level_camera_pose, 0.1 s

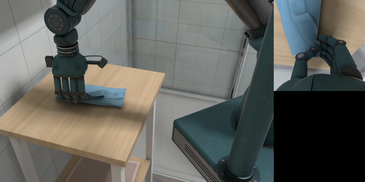R -196 503 675, -2 100 -1, -5 -2 -100, 0, tips 0 -4 140, 35 5 144, 12 9 146, -12 9 146, -35 5 144. Camera 543, 0 59 81, 100 1 0
R451626419498600499495498400000t500500500i500500500m500500500r500500500l500500500

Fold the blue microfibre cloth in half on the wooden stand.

R450621422496600502512502401000t500506497i500499500m500494498r500495498l500499500
